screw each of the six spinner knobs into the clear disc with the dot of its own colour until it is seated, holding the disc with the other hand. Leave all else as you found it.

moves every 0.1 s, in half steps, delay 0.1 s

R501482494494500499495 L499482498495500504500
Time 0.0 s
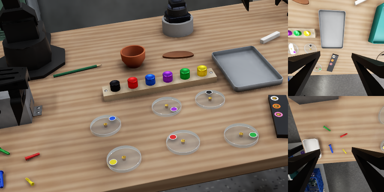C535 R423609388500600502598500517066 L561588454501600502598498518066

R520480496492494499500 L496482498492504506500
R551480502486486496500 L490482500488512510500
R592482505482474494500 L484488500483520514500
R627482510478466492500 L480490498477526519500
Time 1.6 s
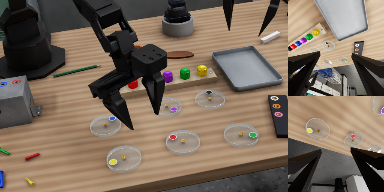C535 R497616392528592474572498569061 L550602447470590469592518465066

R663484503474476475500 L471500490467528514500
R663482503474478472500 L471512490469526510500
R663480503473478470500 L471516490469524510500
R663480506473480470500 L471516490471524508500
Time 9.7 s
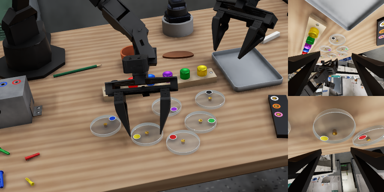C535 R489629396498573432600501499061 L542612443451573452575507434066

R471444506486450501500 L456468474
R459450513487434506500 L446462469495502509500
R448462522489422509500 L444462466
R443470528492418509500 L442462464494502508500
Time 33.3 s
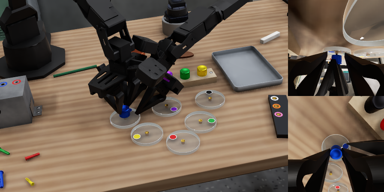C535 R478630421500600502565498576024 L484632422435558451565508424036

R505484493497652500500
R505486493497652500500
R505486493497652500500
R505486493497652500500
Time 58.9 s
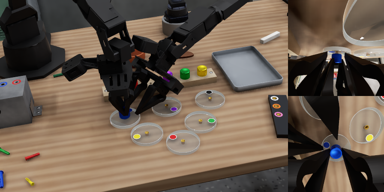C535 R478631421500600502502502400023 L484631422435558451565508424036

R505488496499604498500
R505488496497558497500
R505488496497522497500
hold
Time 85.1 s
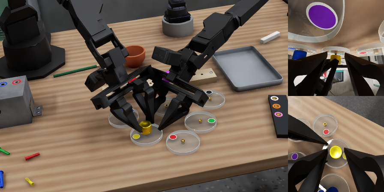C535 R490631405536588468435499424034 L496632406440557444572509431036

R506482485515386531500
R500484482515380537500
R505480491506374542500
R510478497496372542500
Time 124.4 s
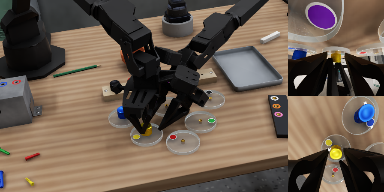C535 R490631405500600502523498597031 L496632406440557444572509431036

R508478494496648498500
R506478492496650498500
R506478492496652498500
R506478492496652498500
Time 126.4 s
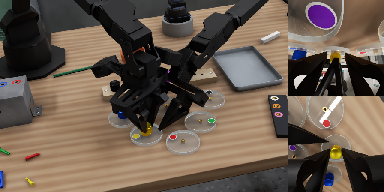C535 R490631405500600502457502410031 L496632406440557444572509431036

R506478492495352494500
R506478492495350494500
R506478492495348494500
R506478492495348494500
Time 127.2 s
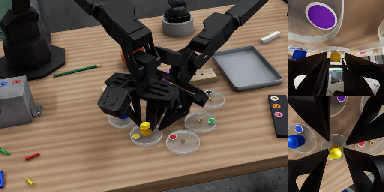C535 R490631405500600502592501462031 L496632406440557444572509431036

R506476492493348495500
R506476492493348495500
R506476492495348494500
R506476492495348494500
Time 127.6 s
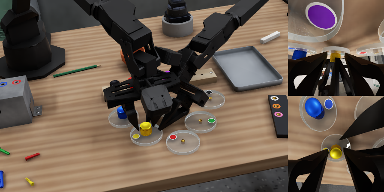C535 R490631405500600502589499546031 L496632406440557444572509431036

R508476494495356494500
R506476492495398494500
R506476492495444494500
hold
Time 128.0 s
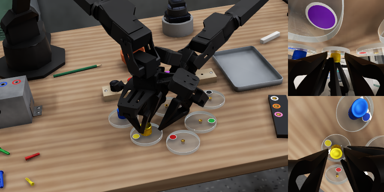C535 R490631405500600502524498597031 L496632406440557444572509431036

hold
R506478492496542495468 L501506502502500499500
R505478493496588498500 L503516503503500497500
R505482493496624498500 L504524505
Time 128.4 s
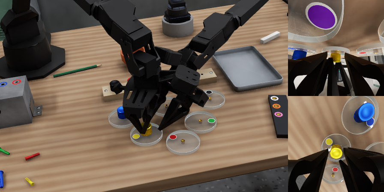C535 R490631405500600502523498597031 L496632406440557444572509431036

R503484495497634500500 L505528506505500496500
R503486495497638500500 L505530506
R502490496498638501500
R503490497498638501500
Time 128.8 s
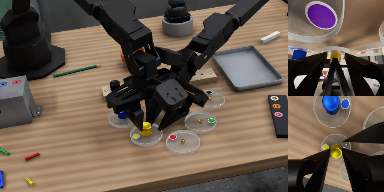C535 R490631405500600502583499556023 L496632406440557444572509431036

R503490497498638501500
R503490497498638501500
R505490496500638500500
R505490496499628498500
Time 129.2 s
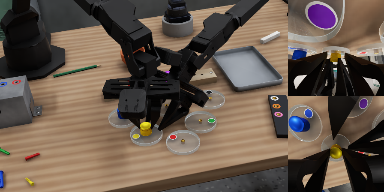C535 R490631405499600502598501480023 L496632406440557444572509431036

R505490496499616498500
R505490496497598500500
R505490496499580498500
R505490496499552498500
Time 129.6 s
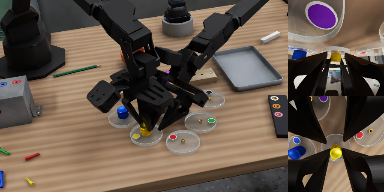C535 R490631405500600502563502422023 L496632406440557444572509431036

hold
hold
R505490496499532498500
R505490496499558498500
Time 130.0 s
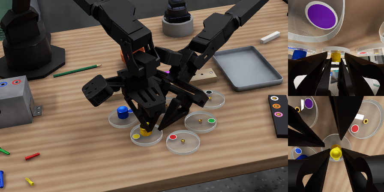C535 R490631405499600502544502410023 L496632406440557444572509431036

R505490496499570498500
R505490496499564498500
R505490496499544498500
hold
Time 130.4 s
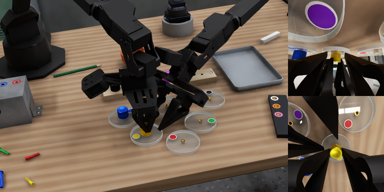C535 R490631405499600502514502401023 L496632406440557444572509431036

hold
R505490496497536497500
R505490496499564498500
R505490496497580500500
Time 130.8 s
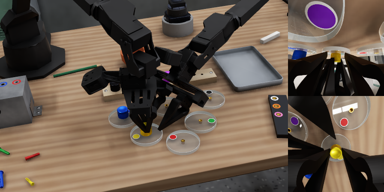C535 R490631405499600502496502400023 L496632406440557444572509431036

R505490496497572500500
R505490496499548498500
R505490496497526497500
hold
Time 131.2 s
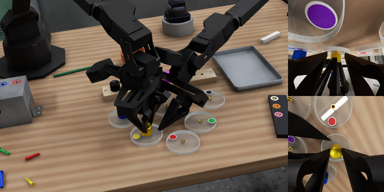C535 R490631405499600502462502408023 L496632406440557444572509431036

hold
R506484495496454495510
R506478492495406494508
R506476492495368494500
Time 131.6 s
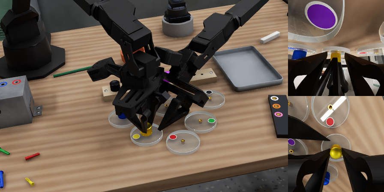C535 R490631405500600502462502407026 L496632406440557444572509431036

R506476492495356494500
R506476492495354494500
R506476492495352494500
R506476492495352494500
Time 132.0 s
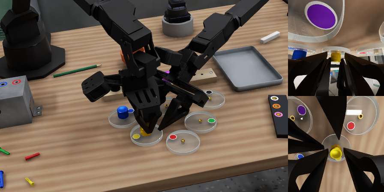C535 R490631405500600502548502413031 L496632406440557444572509431036

R506476492495352494500
R506476492495352494500
R506476492495360494500
R506476492495400494500
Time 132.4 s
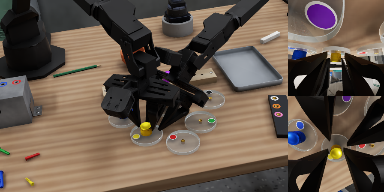C535 R490631405500600502598501479031 L496632406440557444572509431036

R506476492493446495500
hold
hold
R505476493496504495468
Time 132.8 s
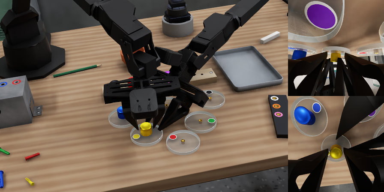C535 R490631405500600502599500512031 L496632406440557444572509431036

R506478495497516497500
R505482496497544497500
R505484496499572498500
R505486496499582498500
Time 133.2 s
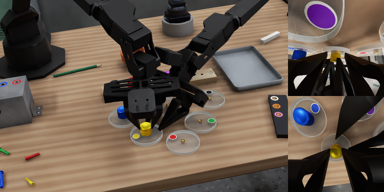C535 R490631405500600502600500504024 L496632406440557444572509431036

R503490495497578500500
R501490492497554500500
hold
hold
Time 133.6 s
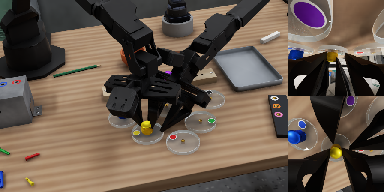C535 R491631406500600503593501463023 L497632405440557443573509432036

R504480489495502497512 L494488505498500501500
R507472489495498494500 L491454495494500505500
R508470491 L491446492494500508500
R508470491495496494500
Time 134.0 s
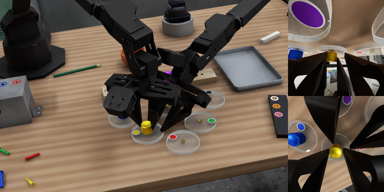C535 R491631406499600503592502460033 L497632405440557443573509432036

hold
L491446492
hold
hold
R506452492492500494504 L496422495
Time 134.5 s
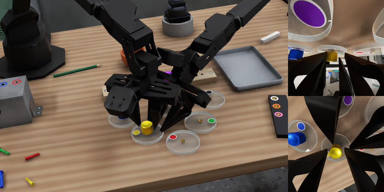C535 R491631406500600503592502462035 L497631405440557444573509432036

R505436493491500489500 L503402495491500508500
R503424495490500488500 L527390488491496508500
R502422496491500486500 L551388474488492507500
R498434501493502488500 L578406457488488507500
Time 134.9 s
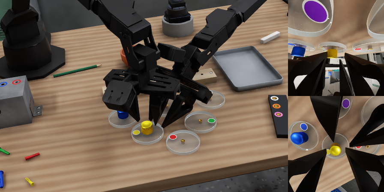C535 R491626406502600501592498462039 L500627406441557443573509432036

R496446508497504487500 L597432441491484508500
R496454517500504487500 L592448445492484506500
R496458524503506485500 L573450456492488506500
R493458539508508481500 L541444474
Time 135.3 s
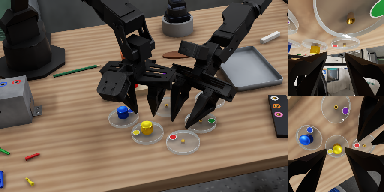C535 R490623408505600502592496460039 L512627399445557439578508438036

R490458557512510477500
R486456581520516471500
R484454601525522467500
R482454613529526463500
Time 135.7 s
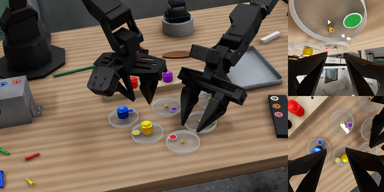C535 R488621419515598512589492454039 L516628398446557438579508439036

R480458617529528463500
R481468609527528467500
R485480595525526474500
R491488580520522481500
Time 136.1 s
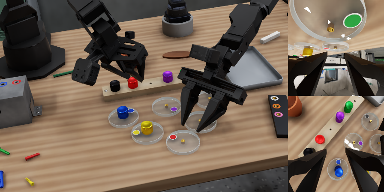C535 R485619437533591525579487440039 L516628398446557438579508439036

R495490563516516485500
R500488541508510488500
hold
hold
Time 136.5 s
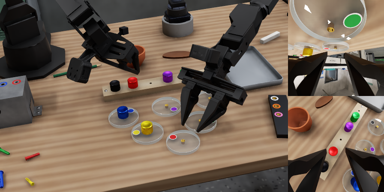C535 R483620447541586530573489432039 L516628398446557438579508439036

hold
R507508499503500500500 L491456492494498505500
R512530498508502506500 L488478495497498505500
R512546498512502508500 L486494496498498504500
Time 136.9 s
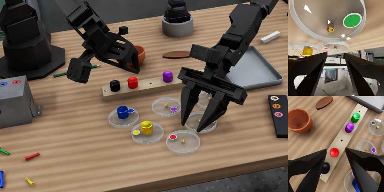C535 R483620447541586531572490432039 L516628398447557438579508439036

R512540495509502508500 L485508497500500503500
R512522495505500503500 L486510501501502502500
L487500503
L490500503500502500500
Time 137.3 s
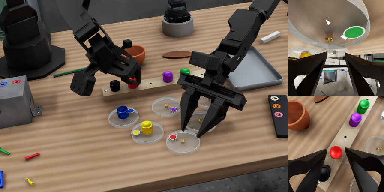C535 R483628448536586536572499431039 L516632398447558438580509440036

hold
hold
hold
hold
hold
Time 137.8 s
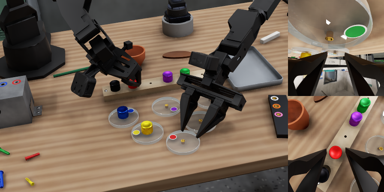C535 R483629448536586537572499431039 L516632398447558438579509440036

R511488494497500497460
hold
hold
hold
hold
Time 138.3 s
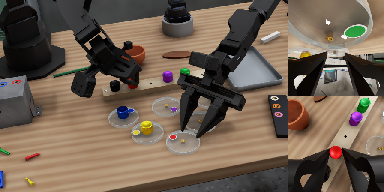C535 R483629448536586537572499431024 L516632398447558438579509440036

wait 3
R511462485491502492500
R514440470488504489500
R525438433492506491500
R539450390499510493500
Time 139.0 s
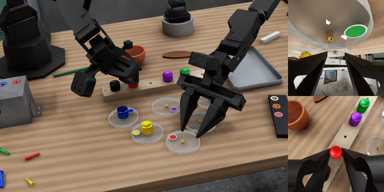C535 R484628448536586537572499431023 L516632398447558438579509440036

R545466360506510498500
R545484350510510502500
R547484345 L494500505
R549482346503504500500
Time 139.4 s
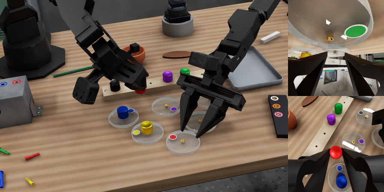C535 R489623431539584537569500428023 L516632398447558438579509440036

R549482346497502497500
R553484353493500498500
R564492383490496498500
R576502419490490498500
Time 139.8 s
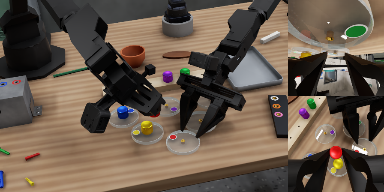C535 R498623405538584538568502427023 L516632398447558438579509440036

R578508454489486496500
R572506477489486496500
R554496490
hold
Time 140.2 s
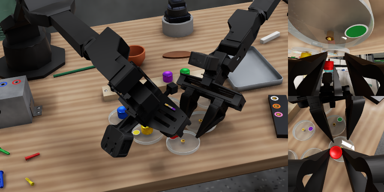C535 R506627397536585537571500430023 L515632398447558438579509440036

R515480493493498495500
hold
hold
R502466490492500494500 L497500503
